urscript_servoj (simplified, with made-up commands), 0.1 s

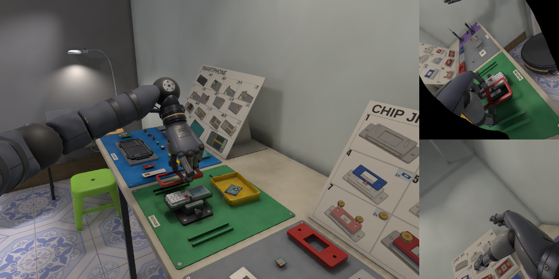R joints 39 45 -41 133 -19 -42 142, 531 -84 284, 52 85 9, 76 -51 41, 96, tips 15 -12 123, 21 106 124, 4 106 125, -13 107 122, -28 104 102. L joints 33 76 -13 66 108 -105 -87, 421 566 63, 0 1 -100, -25 97 1, 27, tips 16 -18 107, 16 -76 107, 6 -44 65, -10 -41 58, -21 -40 53. Torso joints 556. Camera 314 -10 406, 28 88 -38, 95 -30 1
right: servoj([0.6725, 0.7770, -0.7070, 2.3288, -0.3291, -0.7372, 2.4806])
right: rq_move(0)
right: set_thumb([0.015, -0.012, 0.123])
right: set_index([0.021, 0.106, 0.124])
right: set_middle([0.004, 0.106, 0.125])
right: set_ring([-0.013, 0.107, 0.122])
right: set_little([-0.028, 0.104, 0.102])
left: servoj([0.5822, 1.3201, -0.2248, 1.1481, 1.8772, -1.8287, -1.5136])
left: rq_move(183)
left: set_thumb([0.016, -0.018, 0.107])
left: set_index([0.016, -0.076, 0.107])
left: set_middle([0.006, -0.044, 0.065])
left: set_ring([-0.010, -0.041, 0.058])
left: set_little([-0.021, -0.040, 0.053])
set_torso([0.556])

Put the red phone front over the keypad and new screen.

right: servoj([0.6742, 0.7771, -0.7076, 2.3289, -0.3277, -0.7382, 2.4797])
left: servoj([0.5228, 1.3226, -0.2183, 1.2735, 1.9240, -1.7538, -1.4259])
left: rq_move(223)
left: set_thumb([0.016, -0.022, 0.106])
left: set_index([0.017, -0.072, 0.106])
left: set_middle([0.006, -0.045, 0.065])
left: set_little([-0.021, -0.041, 0.052])
